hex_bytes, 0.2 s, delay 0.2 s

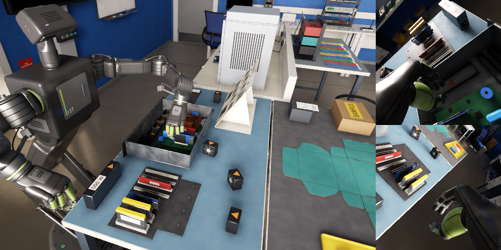R -324 552 431, 1 100 0, 100 -1 -4, 21, tips 15 28 124, 23 65 125, 6 64 125, -10 40 66, -22 39 59. L -46 637 881, 2 100 9, 31 -9 95, 13, tips 15 -33 125, 24 -61 125, 6 -61 125, -10 -40 66, -21 -39 59. Base. Camera 745, 2 56 83, 100 -3 0

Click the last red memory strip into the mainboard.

800800800800800800C7A8008008008008008008008008008008008008008008007EE5C5805820809802DC9800800800800800800800800800800800800800800800800800800
